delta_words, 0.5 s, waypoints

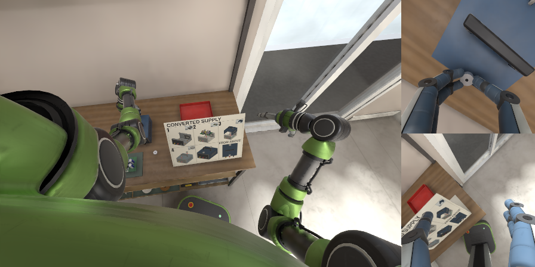R 315 585 344, 9 91 42, 86 14 -49, 126, tips 0 -75 146, 12 74 147, -12 74 147. L -412 855 562, 8 99 7, -79 10 -61, 13, tips 0 15 144, 12 -15 146, -12 -14 146. Base. Camera 1824, 0 89 46, 100 0 0

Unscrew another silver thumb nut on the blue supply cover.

R away 1 tipaway 0i500500500m500500500 L right 3 up 1 tipnear 1 ccw 78 close 13t500481491i500515494m500513495 B500500500
